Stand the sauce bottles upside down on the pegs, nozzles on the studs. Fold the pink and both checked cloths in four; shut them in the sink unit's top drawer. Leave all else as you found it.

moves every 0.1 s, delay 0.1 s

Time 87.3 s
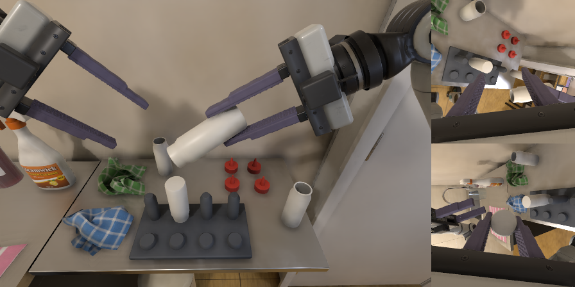C537 R499544316418556512554583485045e598562284 L461546321555579528570439537076e384548274 E500537

R497506502510490492500 L486511511507505515500e495483497
R497506502511490492500 L485511511507505515500e498486499
R497506502511490491500 L485511511506506515500e499489500
R496506502511489491500 L486511511506506515500e498489499
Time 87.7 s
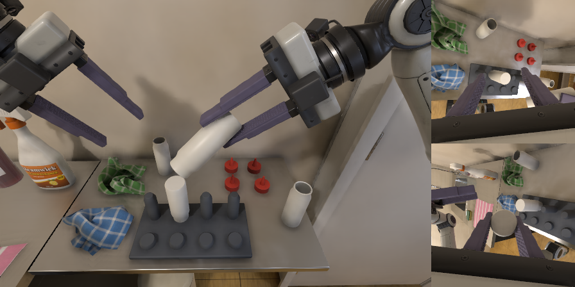C537 R498547317425565508566574511045e594558287 L454551327536588532587456523076e382542274 E500537

R496507502511489492500 L486511511507506515500e498489499
R497506502511490492500 L485510511507506515500e500491499
R497507502510490492500 L485510511506506515500e501495501
R497506502510489492500 L486510512506506515500
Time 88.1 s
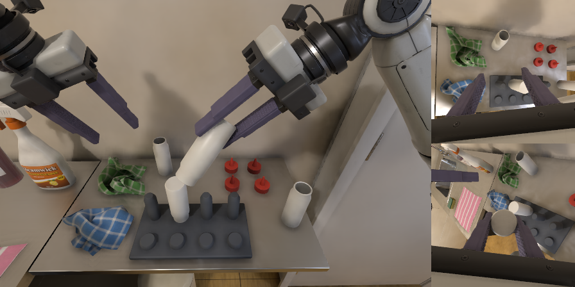C537 R496550318432573508571562534045e590554290 L447556332518591538596476511076e382538273 E500537

R497506503511489492500 L487509511506506514500e500496500
R497506503511490492500 L488508509506505513500e498491497
R497506502511490492500 L489506508505504510500
R497506503511489492500 L492504507504503508500
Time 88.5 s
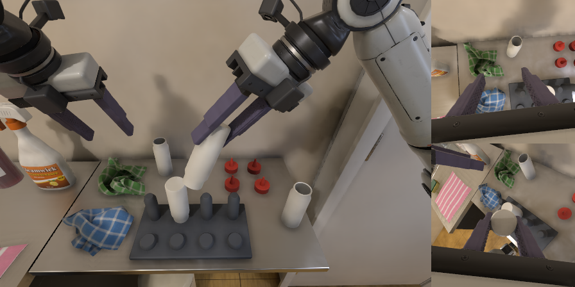C537 R495552319440579510571548552045e586550292 L442559336505590544600493503076e382535273 E500537

R497506504510489491500 L495503505502502505500
R496506503510490491500 L497502502501502503500
R497505503511490492500 L498502501501501502500
R497505503511489492500
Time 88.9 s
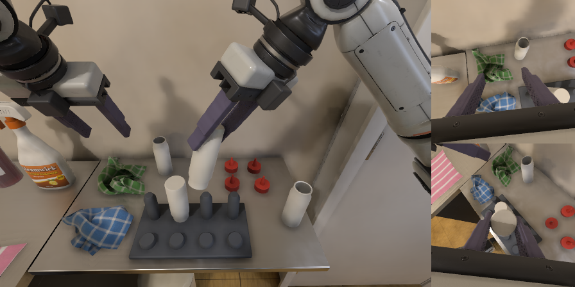C537 R494555320449585514566529570045e582546294 L440560338500588547600500499076e382535273 E500537

R497507503510490492500 L501500500
R497507503510490493500
R497510503508491494500
R498512502507493495500
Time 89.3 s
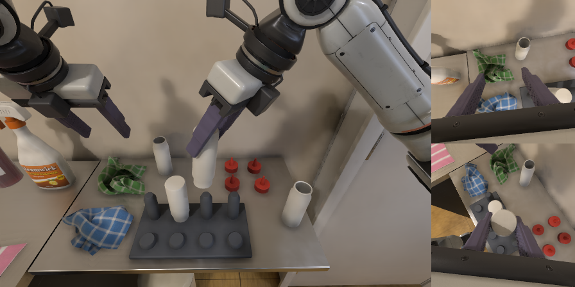C537 R492558322456588520556509582045e580544295 L440561338500588547600501499076e382535273 E500537

R499515501505496496500
R499516501503497498500
R499515501501498499500
R500512501
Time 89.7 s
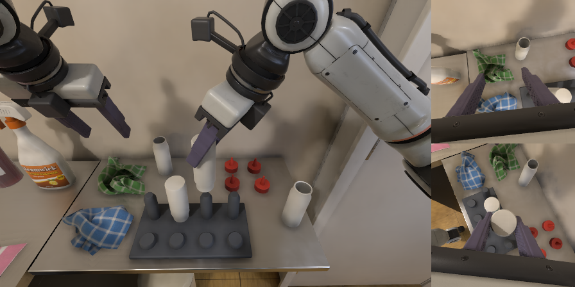C537 R492564322459588523551501586045e580547295 L440561338500588547600501499076e382535273 E500537

R500509500
R500506500
hold
hold
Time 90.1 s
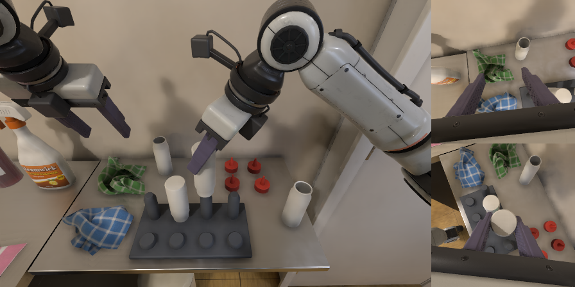C537 R492568322459589523550501586045e581549294 L440561338500588547600500499076e382535273 E500537

hold
R500501500
R500504500
R500506500
R501505500
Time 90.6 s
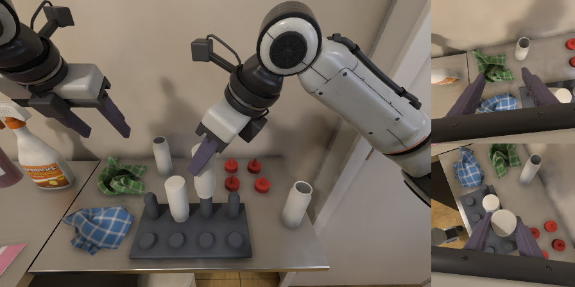C537 R492569322459589523550501586045e581550294 L440561338500588547600500500076e382535273 E500537

R501505500
R500506500
R499506500501500500500
R500505500
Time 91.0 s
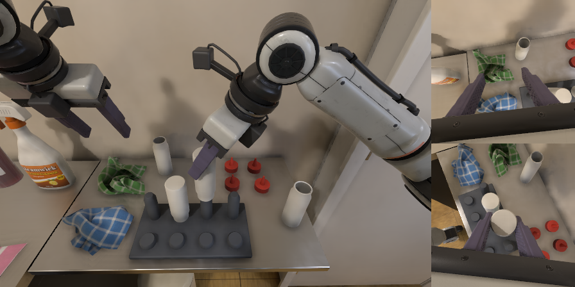C537 R492572322459588523550501586045e582551294 L440561338500588547600500500076e382535273 E500537

R500505499
R500506499
R500506500
R500505500
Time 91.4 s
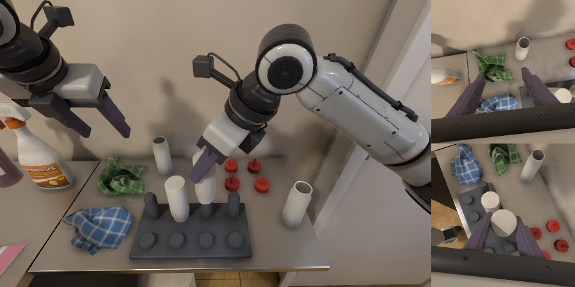C537 R492574322459588523550500586045e582553293 L440561338500588547600500500076e382535273 E500537

R500505500
R500506500
R500506500
R500505500
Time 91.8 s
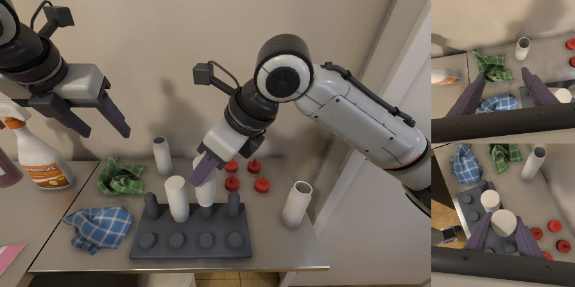C537 R492577322460588523550500586045e583554293 L440561338500588547600500500076e382535273 E500537

R500505500
R500506500
R500506500
R501505500
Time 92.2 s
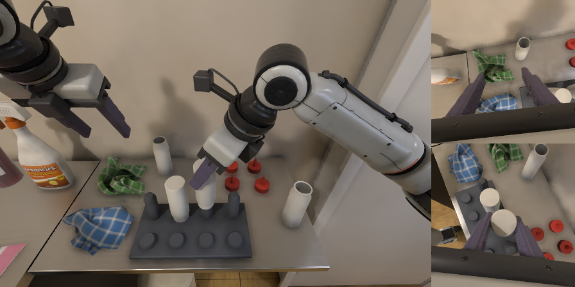C537 R492579322459588523550500586045e583556292 L440561338500588547600500500076e382535273 E500537

R501505500
R500506500
R499506500
R500505500
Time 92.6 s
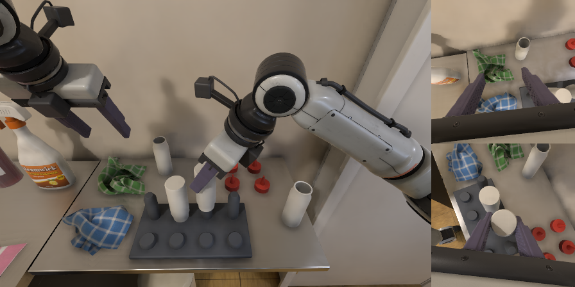C537 R492582322460588523550500586045e584557292 L440561338500588547600500500076e382535273 E500537

R500505500
R500505500
R500505500
R500506500
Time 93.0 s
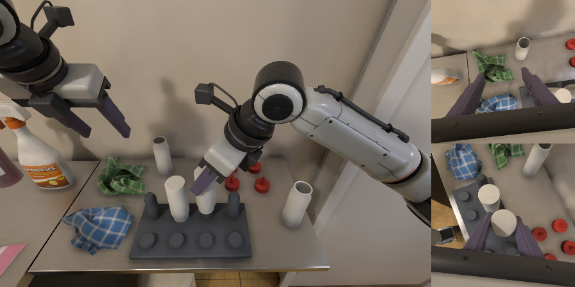C537 R492584322459588523550500586045e584559291 L440561338500588547600500500076e382535273 E500537

R500506500
R500506500
R500505500
R500505500
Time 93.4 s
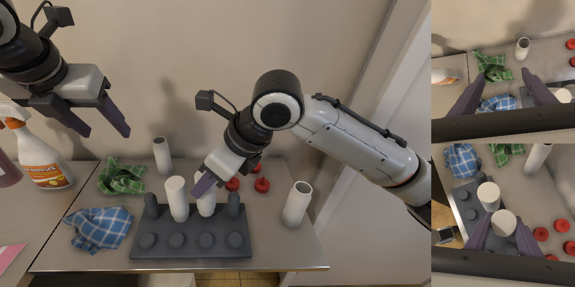C537 R492587322460588523551500586045e585560291 L440561338500588547600500500076e382535273 E500537

R500505500
R500506500
R500506500
R501506500
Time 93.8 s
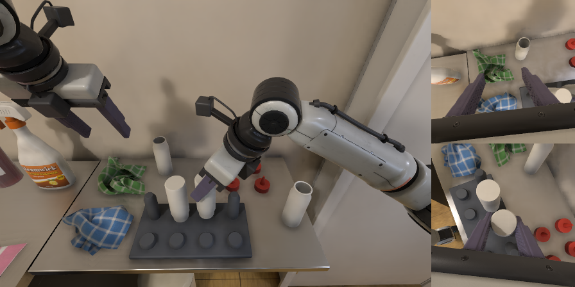C537 R492589322459588523550500586045e585561290 L440561338500588547600500500076e382535273 E500537

R501505500
R500505500
hold
R500501500
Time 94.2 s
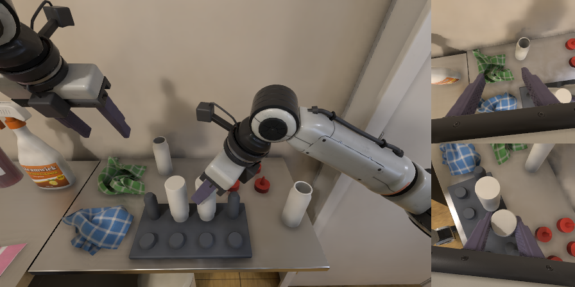C537 R492591322460588523551500586045e586562289 L440561338500588547600501500076e382535273 E500537

hold
hold
R500500500500500500510
hold
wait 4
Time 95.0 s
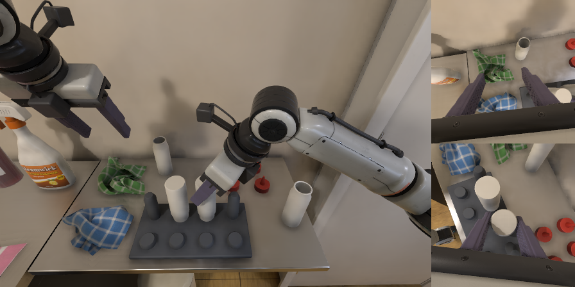C537 R492591322460588523551500586055e586562289 L440561338500588547600501500076e382535273 E500537

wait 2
R500498500
R500494500
R500488500
R500483500
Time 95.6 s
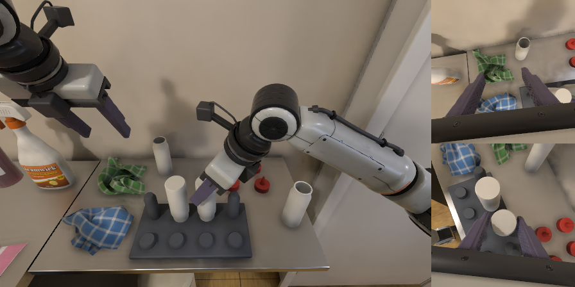C537 R492590322459588523550500586055e585561290 L440561338500588547600501500076e382535273 E500537

R500478500
R500475500499501501500
R502475498497503502500
R504475498495505503503
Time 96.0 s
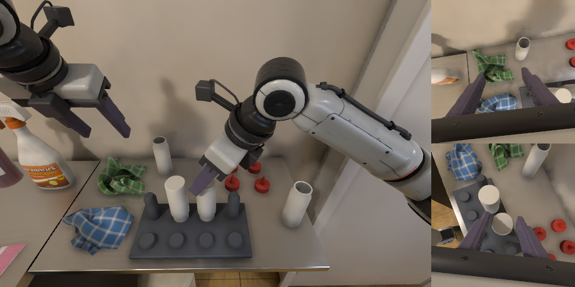C537 R492580322459588523552502586055e584556292 L440561338500588547600501500076e382535273 E500537

R505478497494506505500
R505482496492507506504
R507485495491509507500 L502501502
R509487495490511508500 L503502505
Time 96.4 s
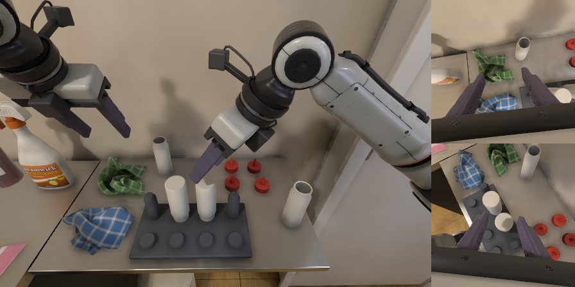C537 R495570320453586518561517578059e586554292 L440561338500588547600500500076e382535273 E500537

R509489495489511508500 L507504509
R508489495489510508504 L510506514
R508488495489510508500 L514509520
R508488495489511508500 L518512525
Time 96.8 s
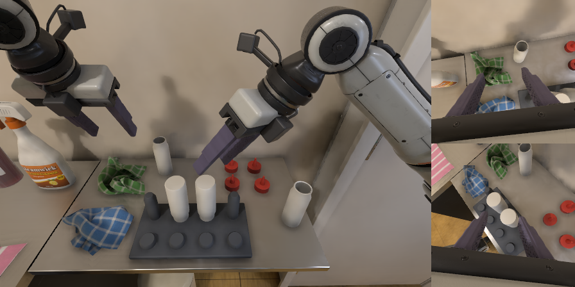C537 R498565318446583513568535564063e591556289 L444563343500588547600501500076e387536278 E500537

R509488495489511508500 L521514529
R509488495489510508503 L522515530500500499500
R508488496490510508500 L521516528
R508487496490511508500 L517518525
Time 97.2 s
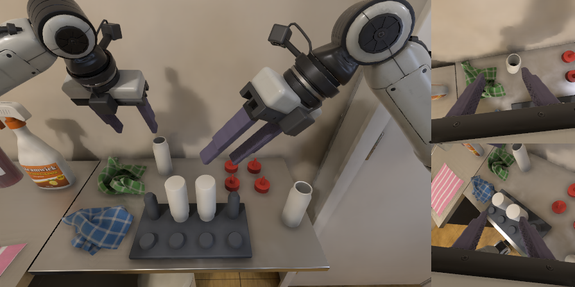C537 R502560316437577509572553545066e596558286 L453569355500589546600500500076e397538285 E500537

R508487495489511508500 L513520520
R508488495489510509504 L510522515
R508488496489510509500 L506525510
R509488496489511508500 L503527506
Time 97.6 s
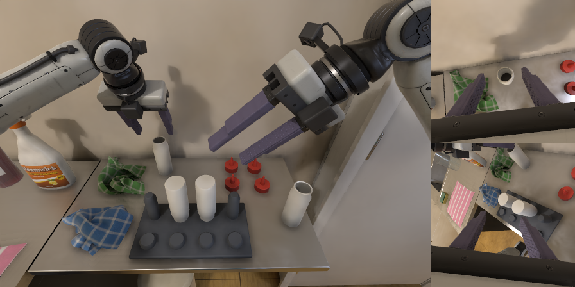C537 R506554314429570508569568523070e601560282 L458578363500589546600500500076e402542288 E500537

R508487496489511508500 L501527504
R508487496490510508504 L500527503
R509487496490510508500 L500526502
R509487496489511508500 L500523502
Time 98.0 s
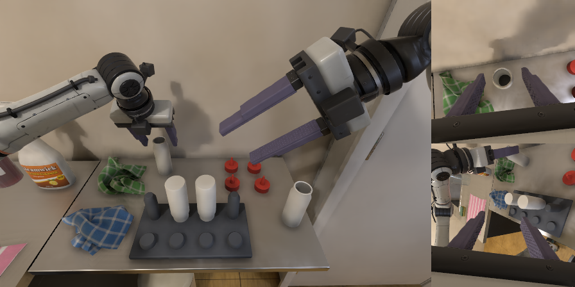C537 R509548312422562510562578500074e606562278 L459591365500588547600500500076e401548288 E500537

R509487496489511508500 L500519501
R509487497489510508503 L499515501
R509488497489510508500 L500510501
R509488497490510508500 L500506501
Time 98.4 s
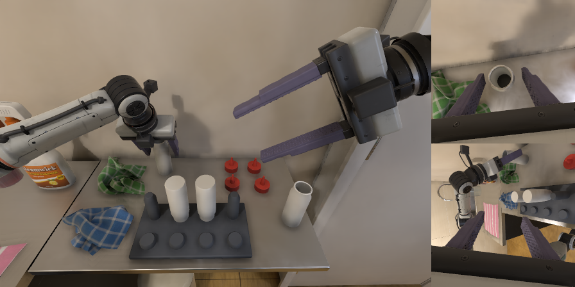C537 R514542311417554513550583477077e611563273 L459598366500588547600500500076e401551287 E500537

R509487496490511509500
R509487497489511509504
R509488497489510508500
R509488497489510508500 L500500500
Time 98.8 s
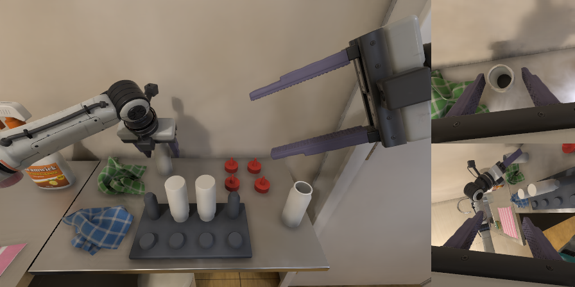C537 R518537309413545520533583456081e617564267 L459599366501588547600500500076e401552287 E500537

R509487497490511508500
R510487498490511508503
R509488498490509508500
R508490498491508507500
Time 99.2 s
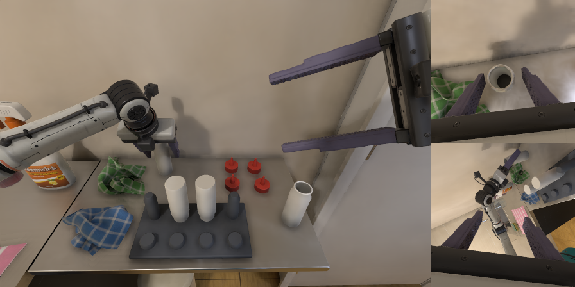C537 R522531308412538528515578439084e621563261 L459599366501588547600500500076e401552287 E500537

R507492498493507506500
R506493498494506504500
R504495499496504503500
R502497500498502502500
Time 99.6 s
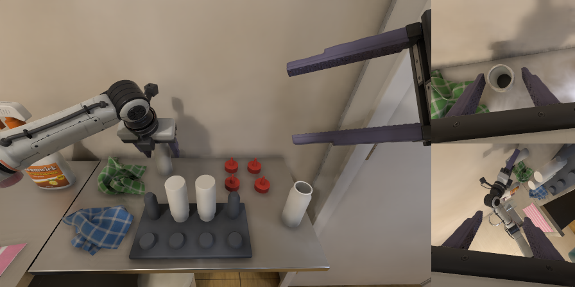C537 R525528307412534533502572430084e624562256 L459599366501588547600500500076e401552287 E500537

R501499500499501501500
R500500500
hold
hold
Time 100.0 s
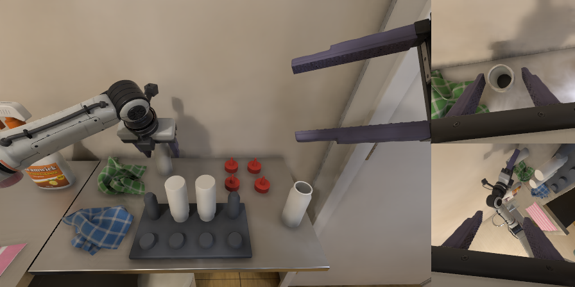C537 R525527307412533534500571429084e625562256 L459599366501588547600500500076e401552287 E500537

L500500500500500500495
hold
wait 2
L500500500500500500495
L500500500500500500495
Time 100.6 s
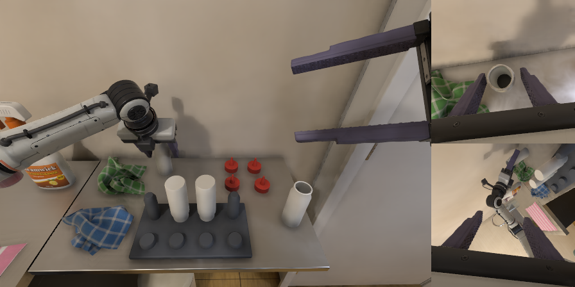C537 R525527307412533534500571429084e625562256 L459599366501588547600500500066e401552287 E500537

L500500500500500500495
L500500500500500500495
L500500500500500500495
L500500500500500500495
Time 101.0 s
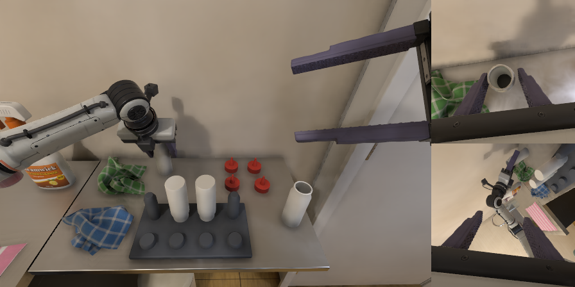C537 R525527307412533534500571429084e625562256 L459599366501588547600500500058e401552287 E500537

L500500500500500500495
L500500500500500500495
L500500500500500500495
L500500500500500500495
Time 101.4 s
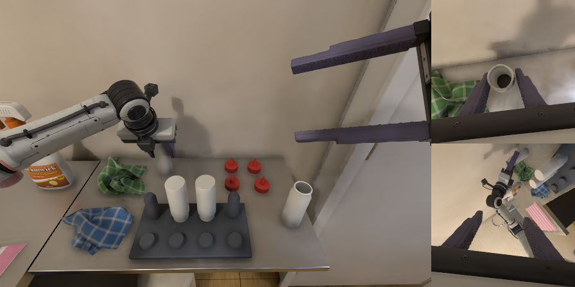C537 R525527307412533534500571429084e625562256 L459599366501588547600500500048e401552287 E500537

L500500500500500500495
L500500500500500500495
hold
L500500500500500500495
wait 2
L500497500
L500493499
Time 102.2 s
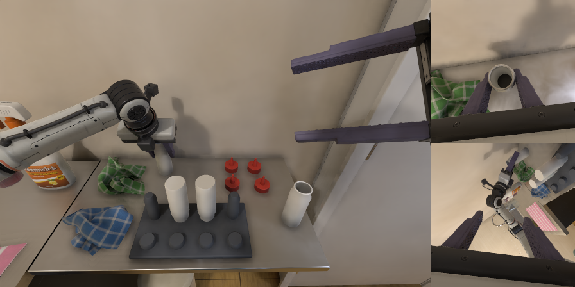C537 R525527307412533534500571429084e625562256 L459599366501588547600500500045e401551287 E500537

L500486499
L500479499
L500471498
L500466498e500481502
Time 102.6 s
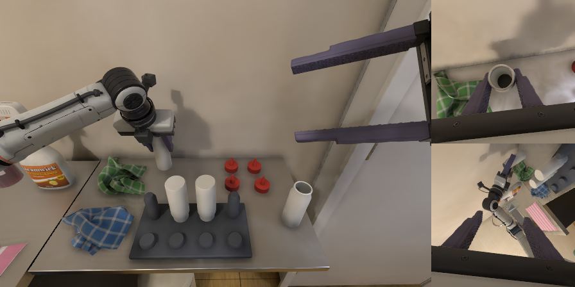C537 R525527307412533534500571429084e625562256 L459590365501588547600500500045e401548288 E500537

L501461498
L501459497
L501460496499500499500
L502463495499499498500
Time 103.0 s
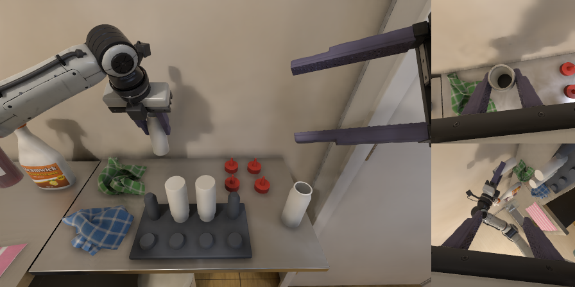C537 R525528307412533534500571429084e625562256 L459573364501588547600499499045e403539289 E500537

L504468492498498496500
L507473490497497494500
L510479488496496491500
L511485486495495488500
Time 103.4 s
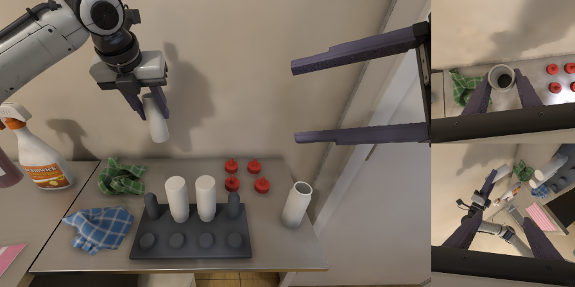C537 R525528307412533534500571429084e625562256 L462561360508590543599489504045e404534289 E500537

L512490484494494487500
L514492483494494486500
L515493483494494485500
L515492483494494485500
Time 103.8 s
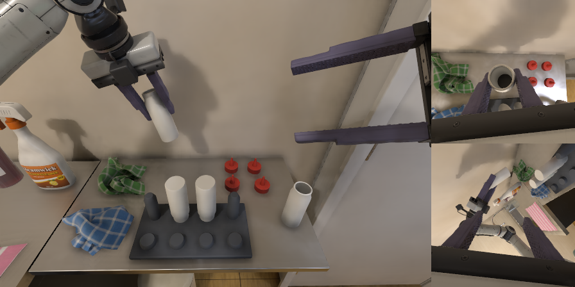C537 R525528307412533534500571429084e625562256 L469556351526590536593467517045e402536288 E500537

L515492482493494485500
L515492482493494486500
L515492483494495486500
L515492483494494485500
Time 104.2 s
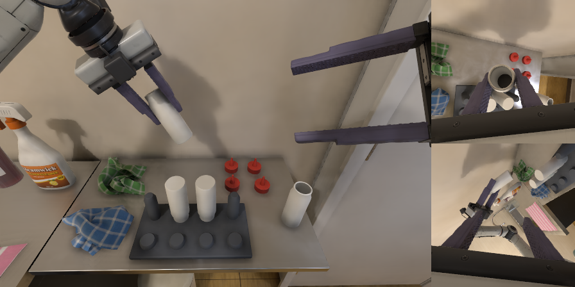C537 R525528307412533534500571429084e625562256 L475553344540586531583451527045e399539287 E500537

L514492483494494485500e489508493
L514491483494494485500
L514490483493494485500
L515491484493495485500
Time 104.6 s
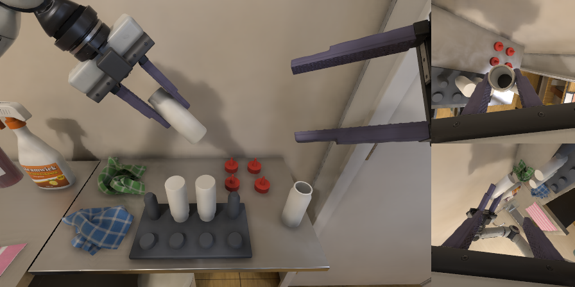C537 R525527307412533534500571429084e625562256 L482548336558576528565436541045e395543284 E500537

L515491484494495485500
L515490483494494485500
L514490483494494485500
L514490484494494485500
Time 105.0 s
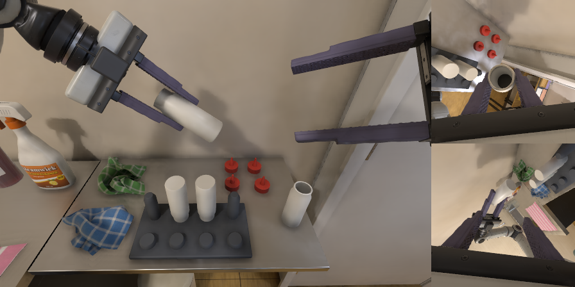C537 R525527307412533534500571429084e625562256 L488544329570566527547428551045e392549281 E500537

L514490484493495486500
L513490484493495486500
L513490484494494485500
L513490484494494485500
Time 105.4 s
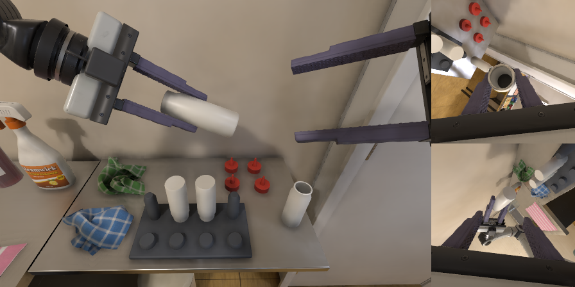C537 R525527307412533534500571429084e625562256 L494540322581551528525426562045e389555277 E500537

L512490486494495486500
L511491487495495488500
L509493490496496490500
L507494492497497492500
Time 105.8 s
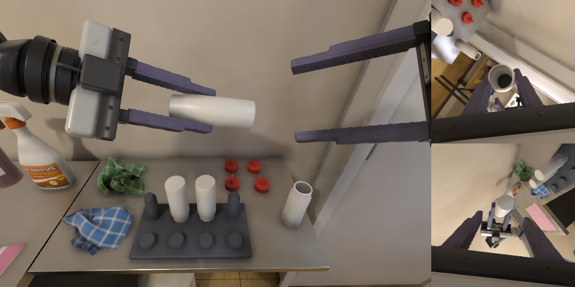C537 R525527307412533534500571429084e625562256 L498536317587538532506428569045e387559274 E500537

L505496495498498494500
L503498496499499496500
hold
hold
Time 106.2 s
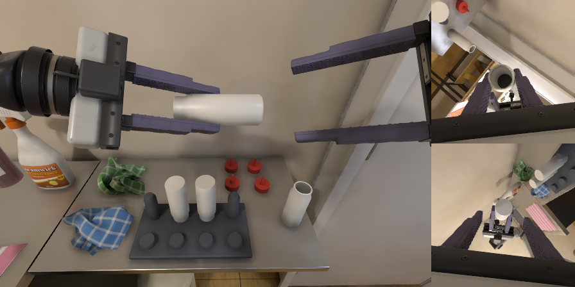C537 R525527307412533534500571429084e625562256 L500535315588533533500429571045e386561273 E500537

hold
R499501501
R496501501
R493502502
R490504504
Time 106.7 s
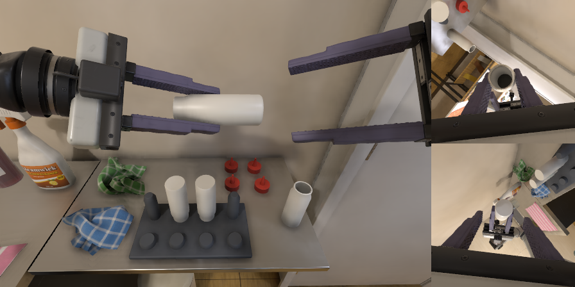C537 R523528308412533534500571429084e624562257 L500535315588533533501429571045e386561273 E500537

R486506505
R483507506
R480508507
R479508508
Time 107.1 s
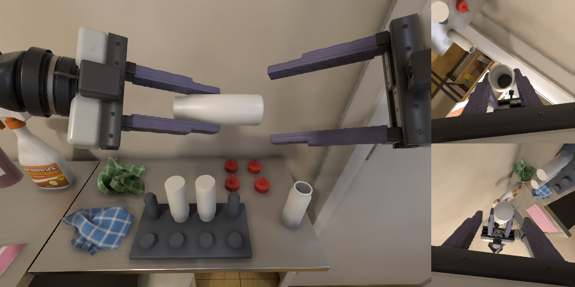C537 R515532311412533534500571429084e620563262 L500535315588533533501429571045e386561273 E500537

R480508508
R482507507
R486506505
R489505504
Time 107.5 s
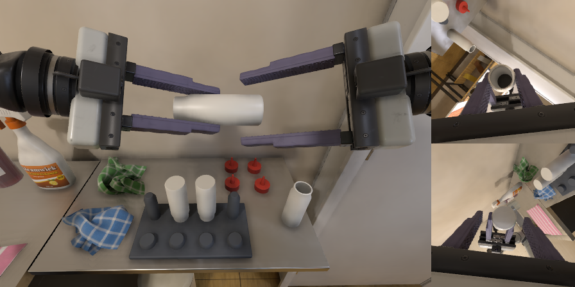C537 R508534314412533534500571429084e616565267 L500535315588533533501429571045e386561273 E500537

R492503503
R495501502
hold
hold
